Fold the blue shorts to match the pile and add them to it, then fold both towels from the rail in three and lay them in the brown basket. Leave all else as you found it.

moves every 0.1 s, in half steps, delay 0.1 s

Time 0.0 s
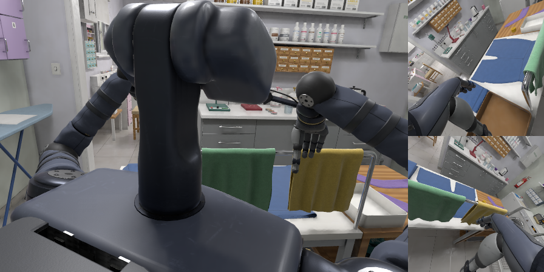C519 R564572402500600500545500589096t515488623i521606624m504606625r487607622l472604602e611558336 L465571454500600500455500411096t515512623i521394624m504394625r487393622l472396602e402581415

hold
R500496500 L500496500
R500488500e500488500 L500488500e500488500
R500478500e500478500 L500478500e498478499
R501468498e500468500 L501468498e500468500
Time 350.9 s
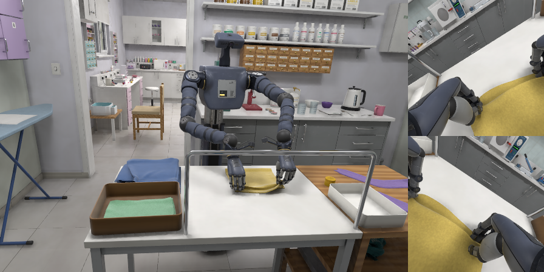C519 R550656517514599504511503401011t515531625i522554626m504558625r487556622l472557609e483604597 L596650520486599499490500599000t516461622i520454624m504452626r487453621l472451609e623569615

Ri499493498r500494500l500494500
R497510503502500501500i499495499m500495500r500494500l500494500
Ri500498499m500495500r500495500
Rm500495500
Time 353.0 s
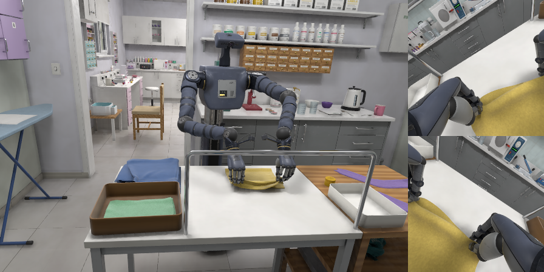C519 R550648520514599505511503401000t516535624i522550626m502549625r487547622l472549609e481604597 L596646522486599499490500599000t516461622i520454624m504452626r487453621l472451609e626566615

R497466518496498501500 L498474520e528468510
R498466522496498501500 L497472524498502501500e528464510
R497468524496498499500 L497470526496502501500
R497468526496498499500 L496468528496502499500
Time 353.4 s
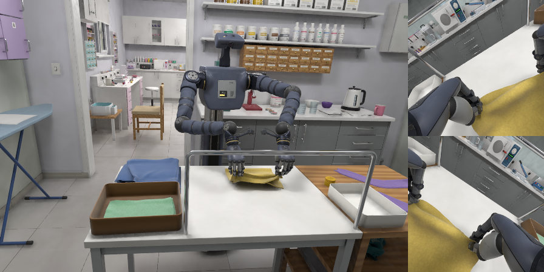C519 R549641524514599501512500401000t517535624i522550626m507550626r487547622l472549609e477605597 L595640527486599497491502600000t516461622i520454624m504452626r487453621l472451609e632559617

R496470528496500501500m498489494 L496468530498502499500
R497470526494500500500 L496468528498502499500
R499472527 L498472529498502499500
R496474528498498499500 L496472528498500499500
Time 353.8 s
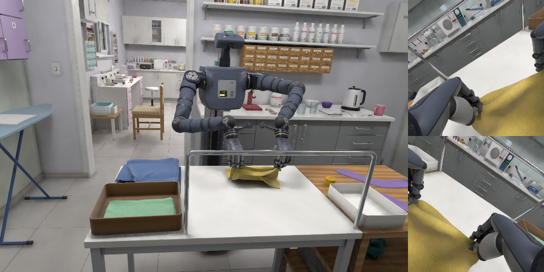C519 R549634530514599497512495401000t516535624i522550626m502548625r487547622l472549609e473605599 L595633533487599494493505600000t516461622i520454624m504452626r487453621l472451609e639553621

R496474528498498499500t503532485 L496474530498500501500
R498474529498500499500e485496502 L497474530498500501500
R498474529496500499500 L497476530498500499500
R497474530 L497476530498500499500
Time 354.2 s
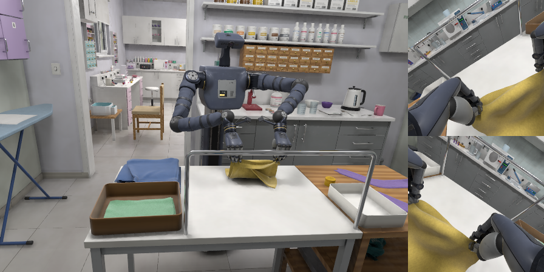C519 R548628536515599495513493401000t516535624i522550626m502548625r487547622l472549609e470606600 L594627539486599492492507599000t516461622i520453624m504452626r487453621l472451609e645549625

R497476532498500501500 L497478530498500499500e520484518
R497476530 L497476530e518480518
R497480530498500499500 L496480530498500499500e518486518
R496482528498500499500 L496482528e518490518
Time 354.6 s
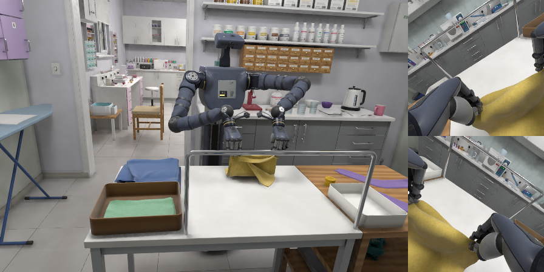C519 R548623543514599493513491401000t516535624i522551626m502548625r487547622l472549609e467606600 L594622546487599490492509599000t516461622i520453624m504452626r487453621l472451609e649546629

R498486522 L497486524498502499500e511494512
R499492516 L499490516
R500496508500500500500 L500496508500500500500
hold
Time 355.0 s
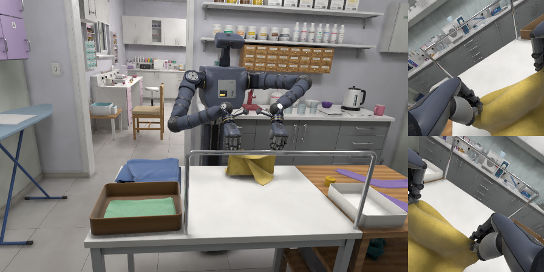C519 R547621547514599492513490401000t516535624i522551626m502548625r487547622l472549609e466606601 L593620551487599489493510599000t516461622i520453624m504452626r487453621l472451609e652545632

hold
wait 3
R501502496 L501502496
R501504490 L501506490
R501508484 L501510484
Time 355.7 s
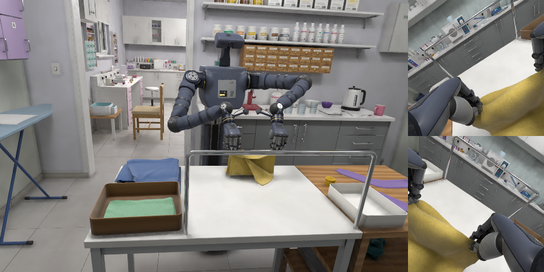C519 R547621547515599492513490401000t516535624i522551626m502548625r487547622l472549609e466606601 L593620550487599489493510599000t516461622i520453624m504452626r487453621l472451609e652545632

R500510479 L500514479502500501500
R501514473502500501500 L501516473
R502516471 L502518471502500501500
R503518470502500499500 L502520471
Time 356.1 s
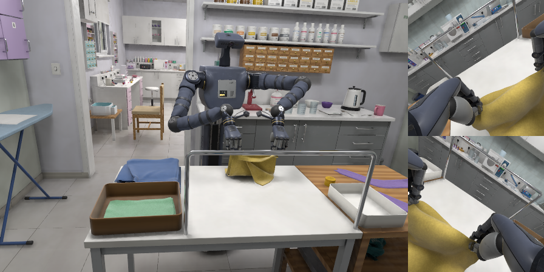C519 R548623542514599493513491401000t516535624i522551626m502548625r487547622l472549609e467606600 L593623546487599490493509599000t516461622i520453624m504452626r487453621l472451609e650546629

R502518471502500499500 L504522472502498499500
R504518472502500501500 L504520472
R504520472502500501500 L502520471502500501500e476506481
R501520473 L501522473
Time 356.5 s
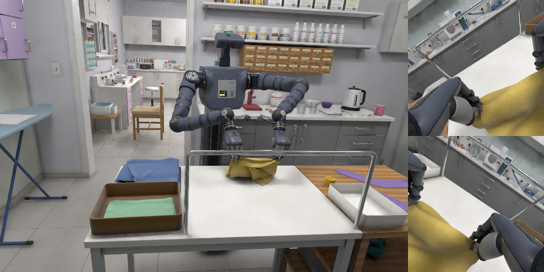C519 R548627536514599495513493401000t516535624i522551626m502548625r487547622l472549609e469605599 L594627539487599492492507599000t516461622i520453624m504452626r487453621l472451609e645549625

R501522475502500501500 L503522474502500501500
R503522476 L503522476
R503522476502500499500 L501522475502498501500
R502524478502500499500 L503524476
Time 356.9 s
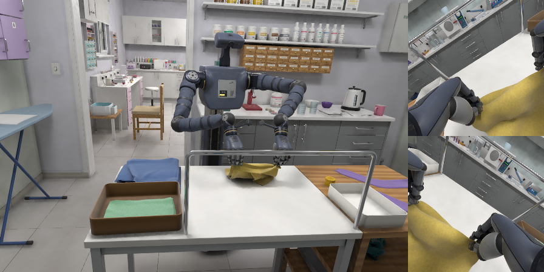C519 R549632530514599497513495401000t516535624i522550626m502548625r487547622l472549609e472605598 L594632534486599494492505600000t516461622i520453624m504452626r487453621l472451609e640552621

R502526478504502501500 L503524476502498501500
R502526478504502501500 L502524478504498499500
R502528478 L502526478
R502530480502502499500 L502524478502500501500
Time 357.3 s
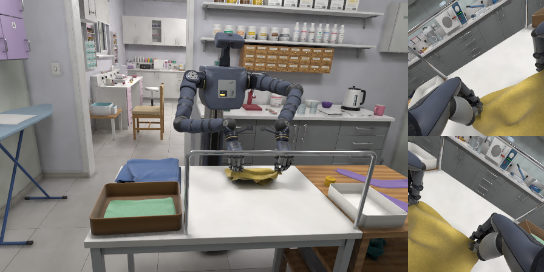C519 R549638525514599500512498401000t516535624i522550626m502548625r487547622l472549609e475604598 L595638528486599496491502600000t516461622i520453624m504452626r487453621l472451609e635556618

R502530480504502499500 L502526478502498501500
R504528480504500501500 L502524478502498501500
R503528482502500501500 L502526480
R501530484 L504524480
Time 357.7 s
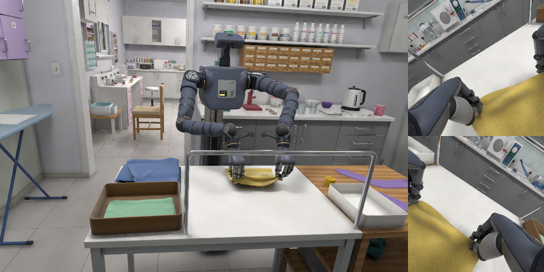C519 R550645521514599503512501401000t516535624i522550626m502548625r487547622l472549609e479604597 L595643524486599498490500600000t516461622i520454624m504452626r487453621l472451609e629562616

R501530484 L502522480500500500500
R500526485 L501520482
R501522488 L500518485
R502518492 L501514488
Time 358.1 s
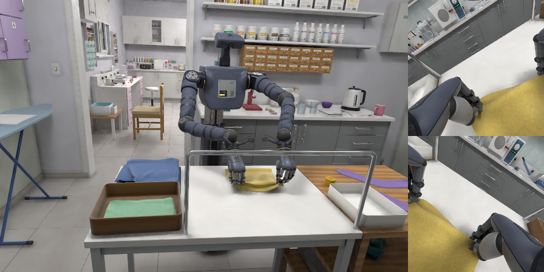C519 R550651517514599503511501401000t516535624i522550626m502548625r487547622l472549609e482604597 L596649519485599499490500600000t516461622i520454624m504452626r487453621l472451609e623568614

R502512494 L502510492
R499506498
hold
hold
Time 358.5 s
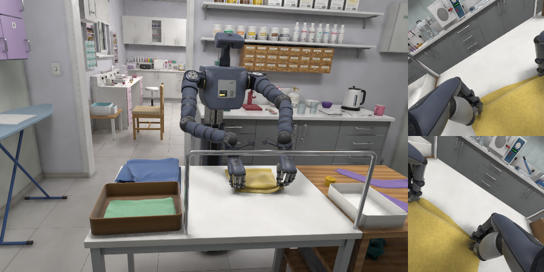C519 R550654515514599503512501401000t516535624i522550626m502548625r487547622l472549609e484604596 L596651518486599499490500600000t516461622i520454624m504452626r487453621l472451609e619572614

R500500500
R500500500502500501500t502531486
R500500500t501522491i498489495m502498497r500506500l499506501
R500502500502502501500t499503498i499507501m501511500r499515501l498516501
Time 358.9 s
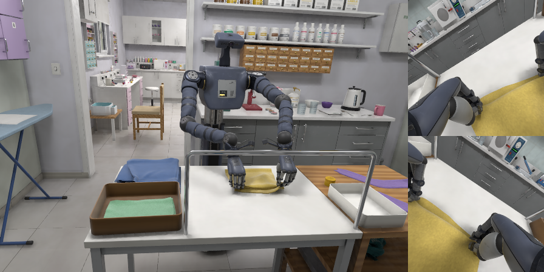C519 R550654515514599503512502401000t516535624i522550626m502548625r487547622l472549609e484604596 L596651518486599498490500600000t516461622i520454624m504452626r487453621l472451609e619572614

Rt499489500i500518500m501518501r500522500l500523500
Rt499485500i500514498m501520500l501517500
R501496498t499485501i500516499m501516500r501510499l501508499
R501492498t500493500i500508499m501507499r501505500l501504499
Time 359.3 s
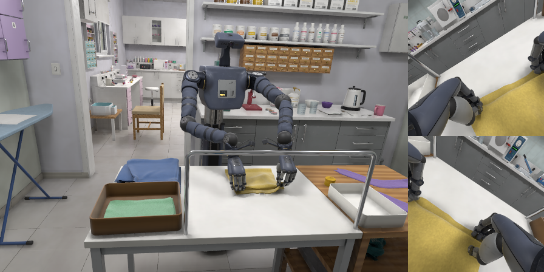C519 R550654515514599504511502401026t515526624i521565625m503567625r487568622l472571610e484604596 L596651518486599498490500600000t516461622i520454624m504452626r487453621l472451609e619571614

R501490498t500499500i500504500m500502500r500502500
R501490498r500501500e496494493
R501490498
R501492498
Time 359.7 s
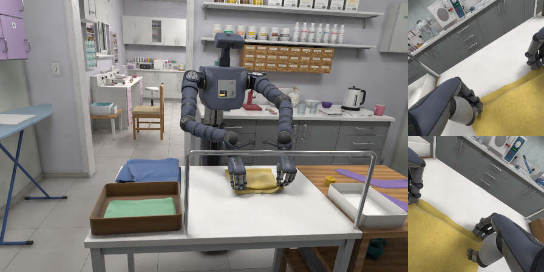C519 R550652515514599504511502401034t515522624i521571625m504571625r487571622l472573609e484603595 L596651518486599498490500600000t516461622i520454624m504452626r487453621l472451609e619572614

R501492498
R500492500
R500496500
hold
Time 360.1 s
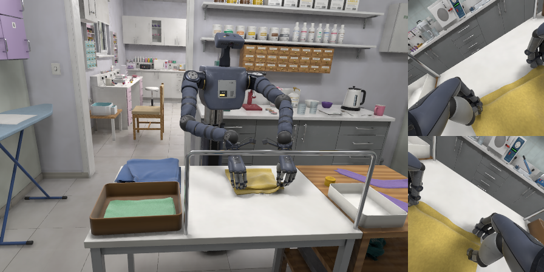C519 R550651515514599504511502401034t515522624i521571625m504571625r487571622l472573609e484602595 L596651518486599498490500600000t516461622i520454624m504452626r487453621l472451609e620572614

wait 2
R500504500500498500500
R500510500
R499514502502498501500
R499514502
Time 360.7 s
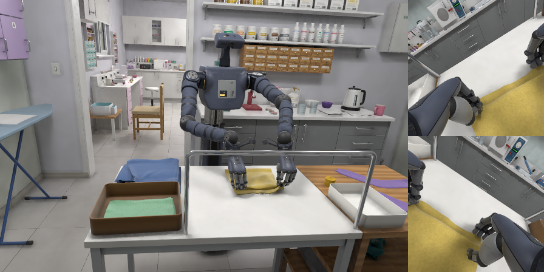C519 R550651514514599504512502401034t515522624i521571625m504571625r487571622l472573609e484602595 L596651518486599498490500600000t516461622i520454624m504452626r487453621l472451609e620572614

R500514500500498500500
R500512500500498500500
hold
R500502500
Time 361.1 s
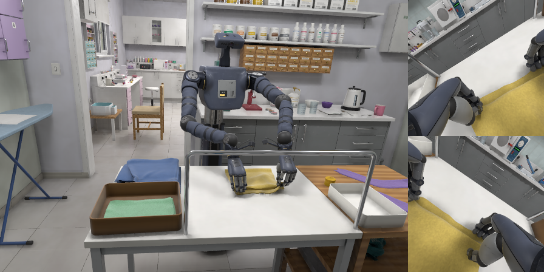C519 R550655515513599505513503401034t515522624i521571625m504571625r487571622l472573609e485603595 L596651518486599498490500600000t516461622i520454624m504452626r487453621l472451609e620572614

hold
hold
Rt500503500i500497500m500496500r500495500l500495500
Rt500504500m500495500
Rt500504500i500497500m500495500r500495500l500495500
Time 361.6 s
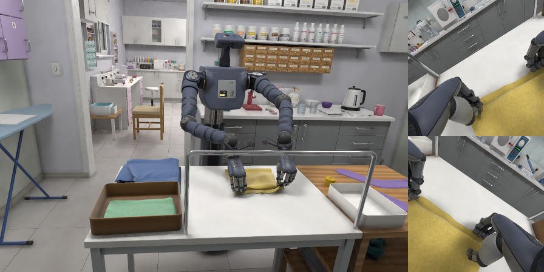C519 R550655515513599505513503401034t515522624i521571625m504571625r487571622l472573609e485603595 L596651518486599498490500600000t516461622i520454624m504452626r487453621l472451609e620572614

Rt500504500i500497500m500495500r500495500l500495500
Rt500503500i500497500m500495500r500495500l500495500
Rt500503500i500497500m500495500r500495500l500495500
Rt500504500i500497500m500495500r500494500l500495500
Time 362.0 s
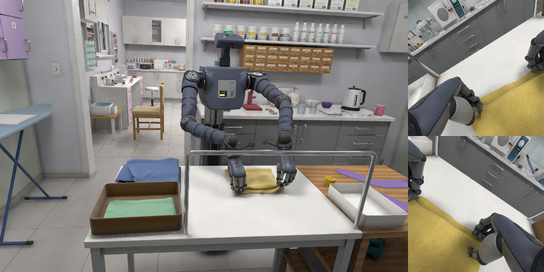C519 R550655515513599505513503401023t515527624i521567625m504564625r487563622l472566609e485603595 L596651518486599498490500600000t516461622i520454624m504452626r487453621l472451609e620572614

Ri500497500m500495500r500495500l500495500
Rt500504500i500497500m500495500r500494500l500495500
Rt500504500i500497500m500495500r500494500l501495500
Rt500504500i500497500m500495500r500494500l501495500
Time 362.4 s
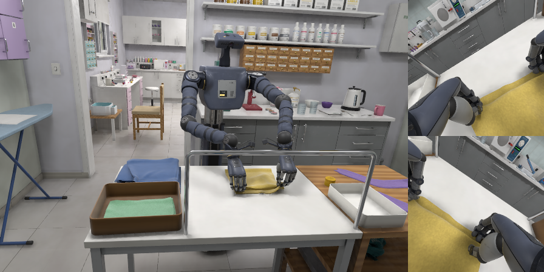C519 R550655515513599505513503401015t515531624i521563625m504558625r487557622l472559609e485603595 L596651518486599498490500600000t516461622i520454624m504452626r487453621l472451609e620572614

Rt500504500i500497501m500494500r500494500l500495500
Rt499505500i500496501m500494500r500494500l500495500
Rt499505500i500496500m500494499l500495500
Rt500506500i500493500m500494500l500495500
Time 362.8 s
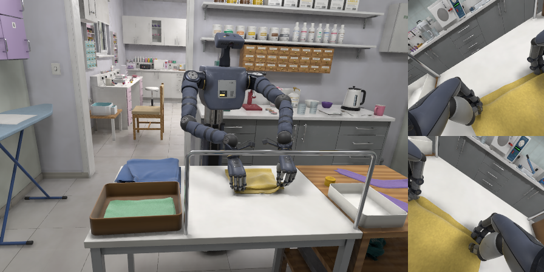C519 R550655515513599505513503401007t515534624i521560626m504553626r487551622l472554609e485603595 L596651518486599498490500600000t516461622i520454624m504452626r487453621l472451609e620572614

Rt500507499i500493499m500495499l500497500
Rt500508500i500494500m501496499
Rt500504499i500493499
Ri500492498
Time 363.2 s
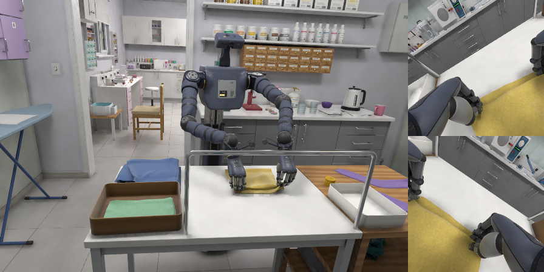C519 R550655515513599505513503401002t515535626i521554626m503550627r487547622l472549609e485603595 L596651518486599498490500600000t516461622i520454624m504452626r487453621l472451609e620572614

Rt501515495i499492497m501494496
Rt502527490i498488495m501491495
Rt504537484i498484493m501488494
Rt504538482i498482491m501487493
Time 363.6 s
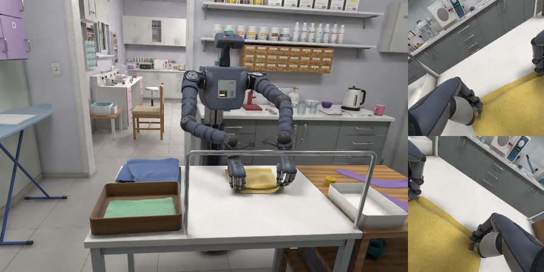C519 R550655514513599505513503401000t515536626i521552626m504550627r487547622l472549609e485603595 L596651518486599498490500600000t516461622i520454624m504452626r487453621l472451609e620572614

hold
hold
hold
Rt503535483i497481492m503489494
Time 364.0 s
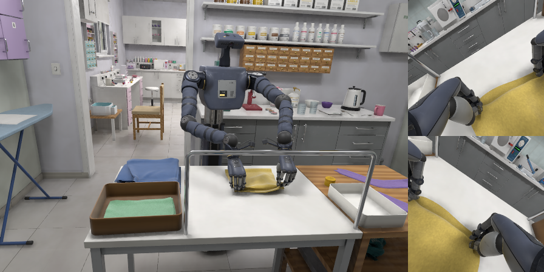C519 R550655515513599505513503401000t516539625i523552626m502549626r487547622l472549609e485603595 L596651518486599498490500600000t516461622i520454624m504452626r487453621l472451609e620572614

hold
hold
Ri499481491
hold
hold
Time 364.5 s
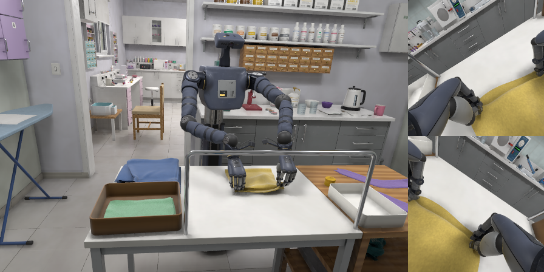C519 R550655515513599505513503401000t515539625i520553626m503548626r487547622l472549609e485603595 L596651518486599498490500600000t516461622i520454624m504452626r487453621l472451609e620572614

hold
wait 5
R499492502 L499498502
R499484502 L499494504
R499478504 L500488506
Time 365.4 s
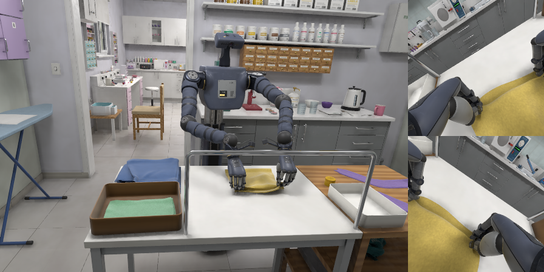C519 R550655515513599505513503401000t516539625i521553626m503549626r487547622l472549609e484603595 L596651518486599498490500600000t516461622i520454624m504452626r487453621l472451609e620571614

R501470504 L500486508e515478500
R498470506 L499484510e513472498
R500470508 L499482512e518478501
R499472512498500499500 L499482512e521480506
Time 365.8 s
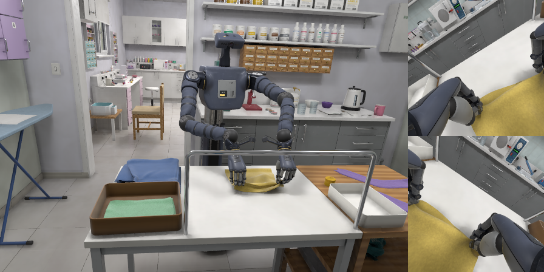C519 R550649516513599505513503401000t516539625i521553626m503549626r487547622l472549609e483602595 L596648519486599498490500600000t516461622i520454624m504452626r487453621l472451609e623567614

R499472512496500499500 L498480514e520476504
R497474516496500499500 L499476516498502499500
R499474518496500501500 L499476518
R498476522494500500500 L498474520498502499500
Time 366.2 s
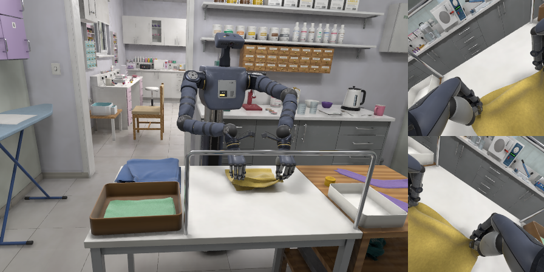C519 R550643518514599503513501401000t516539625i521553626m503549626r487547622l472549609e479602595 L595644522486599498491501600000t516461622i520453624m504452626r487453621l472451609e628562615

R498478522 L496472520498502499500
R496482520496500499500 L499478518498502499500
R498486514 L498484514
R500494508 L500490508
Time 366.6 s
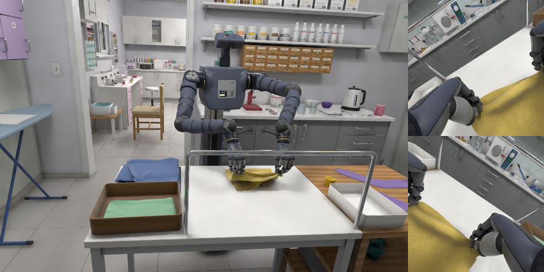C519 R549638523514599499513497401000t516539625i521553626m503549626r487547622l472549609e476604597 L595638526486599496492503600000t516461622i520453624m504452626r487453621l472451609e633556617

hold
R500500500
hold
hold
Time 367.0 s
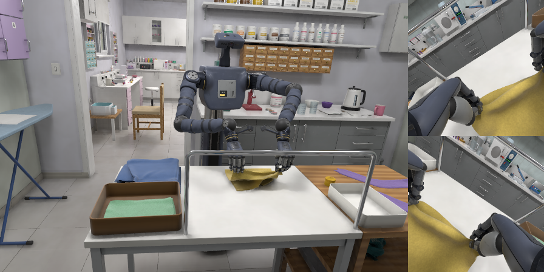C519 R549637524514599499513497401000t516539625i521553626m503549626r487547622l472549609e475604597 L595637527486599496492503600000t516461622i520453624m504452626r487453621l472451609e634555618

hold
R499494504 L499496504
R500490508498498499500 L498492508498500499500
R498484514 L499484512
R498480520498500499500 L499480518498500499500
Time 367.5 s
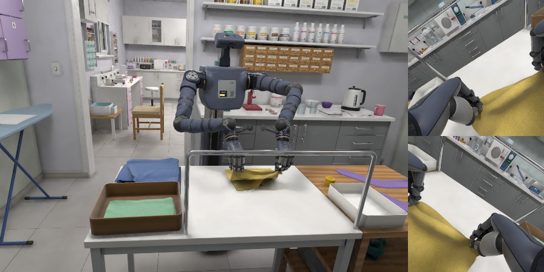C519 R549636524514599498513496401000t516539625i521553626m503549626r487547622l472549609e474604597 L595636528486599495492503600000t516461622i520453624m504452626r487453621l472451609e635554618

R497476524 L497474524496500499500
R497474526498500501500e484496499 L499474527e523474515
R497472526496500501500 L496474528498500499500e522474517
R498472529 L496474528498500499500e522478517
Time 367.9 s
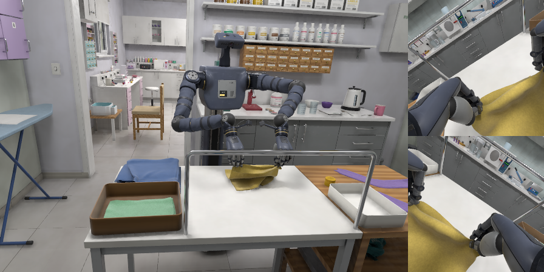C519 R549631529514599496513494401000t516539625i521553626m503549626r487547622l472549609e472604598 L594631533487599493492506600000t516461622i520453624m504452626r487453621l472451609e640550621

R496474528498500499500 L496474530498500501500
R496474528 L498474529
R497474530498500499500 L497476530498502499500
R497474530 L496474530
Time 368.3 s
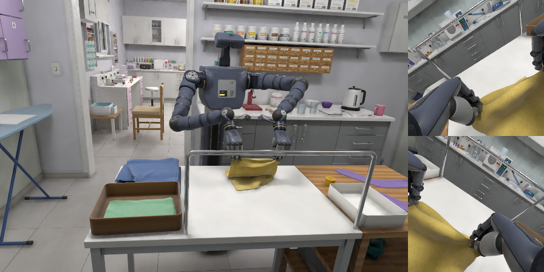C519 R548625535515599494513492401000t516539625i521553626m503549627r487547622l472549609e469604599 L594625539487599491492507599000t516461622i520453624m504452626r487453621l472451609e645546625

R497476530 L497474530498500499500
R497476532498500499500 L497476532
R497478532 L496478534498500499500
R496480534498500501500 L497480532e514482517
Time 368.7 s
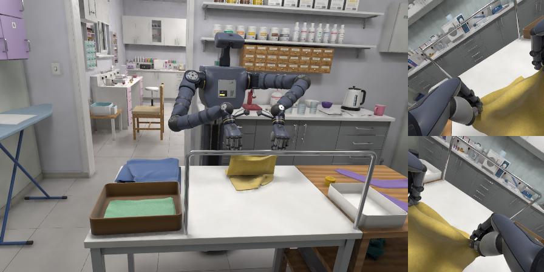C519 R548620541515599493513491401000t516539625i521553626m503549627r487547622l472549609e467604599 L593621545487599490492509599000t516461622i520453624m504452626r487453621l472451609e649544629

R496482534 L497484532
R496486534498500499500 L496486534498500499500
R496488534 L496486536
R498488537498500499500 L498488537498500501500
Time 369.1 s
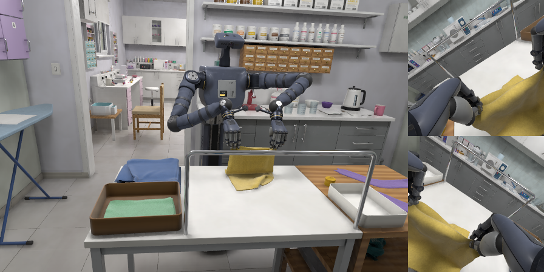C519 R547616549515598491513489401000t516539625i521553626m503549627r487547622l472549609e466605600 L592616553488599488493511599000t516461622i520453624m504452626r487453621l472451609e653541633

R498488537498500501500 L496490536498500501500
R496490536498498501500 L495492538498500499500
R495492538496498499500 L495492538496500499500
R495492538e492502506 L495492538e512496516
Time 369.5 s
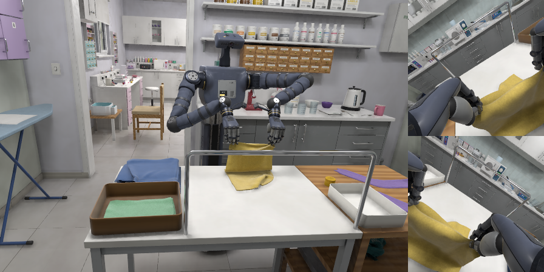C519 R546613557515598489513487402000t516539625i521553626m503549627r487547622l472549609e465607602 L592614561487598486492513599000t516461622i520453624m504452626r487453621l472451609e657541638

R496494534498502499500e495500503 L496494534498500499500e510494515
R497496530 L496496530e511498513
R497500524499500502500 L500498523e507502510
R500498515 L499500516500500500500e506500508
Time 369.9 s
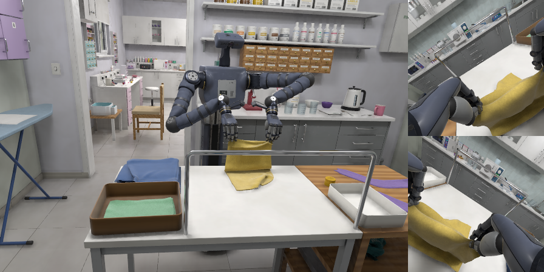C519 R545612565516598487513485402000t516539625i521553626m503549627r487547622l472549609e463607603 L591612569488598484492515599000t516461622i520453624m504452626r487453621l472451609e660541641

R500498508 L498500508
hold
hold
L500500500
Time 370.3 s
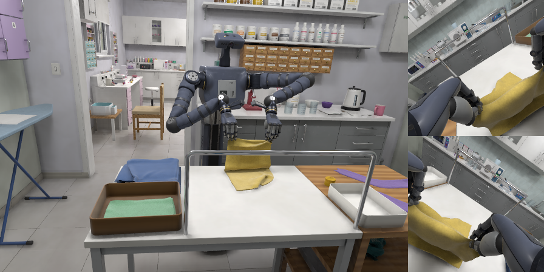C519 R545612567515598486513484402000t516539625i521553626m503549627r487547622l472549609e464608604 L591612571488598484492515599000t516461622i520453624m504452626r487453621l472451609e660541642

hold
R500500500
hold
hold
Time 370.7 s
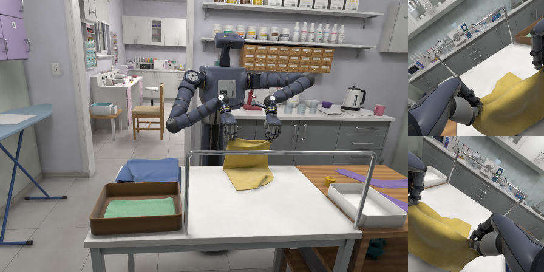C519 R545612567515598487513485402000t516539625i521553626m503549627r487547622l472549609e464608604 L591612571488598484492515599000t516461622i520453624m504452626r487453621l472451609e660541642

hold
R500500500498500499500
hold
hold
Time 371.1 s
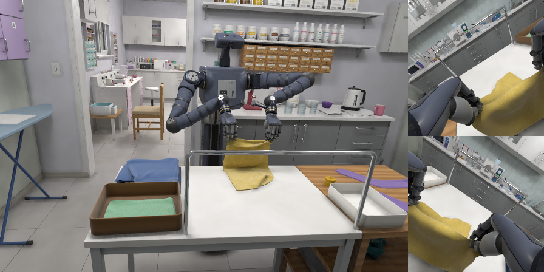C519 R545612567515598486513484402000t516539625i521553626m503549627r487547622l472549609e463608604 L591612571488598484492515599000t516461622i520453624m504452626r487453621l472451609e660541642

hold
hold
hold
hold
